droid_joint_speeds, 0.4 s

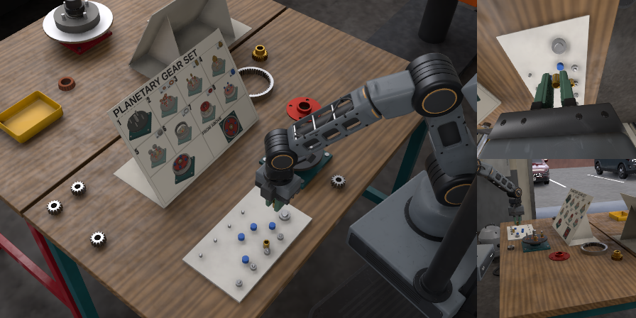R joints -53 18 110 0 52 131, 310 335 96, 0 0 -100, -98 -20 0, 15. Torso joints 459. Base. Camera -256 920 1189, 50 -42 -76, -63 -77 0

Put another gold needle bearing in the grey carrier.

[0.55, -0.34, 0.32, 0.00, 0.02, -0.54, 0.92, 0.000, 0.000, 0.000, 0.000]
